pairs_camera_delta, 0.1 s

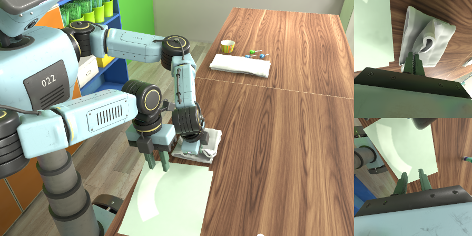R -48 122 774, 16 82 56, 92 9 -39, 30. L 73 102 987, 23 46 86, 23 -88 41, 4. Camera 718, -2 -80 -60

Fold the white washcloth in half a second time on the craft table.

R: position x=+0 y=+0 z=+0 | L: position x=-1 y=+0 z=-3 rotation rx=-0.3 ry=-0.1 rz=+0.2 grip=+26
